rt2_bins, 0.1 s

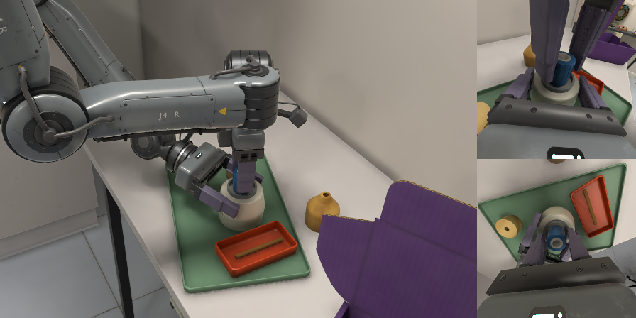R 339 -43 104, 0 0 -100, 18 -98 0, 44. L 344 -46 63, 86 -46 -23, -48 -88 0, 84. Base. Camera 319 -773 704, 1 79 -61, 100 1 4

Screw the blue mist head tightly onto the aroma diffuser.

0 128 128 128 128 128 146 195 128 128 128 128 128 128 62 128 128 128
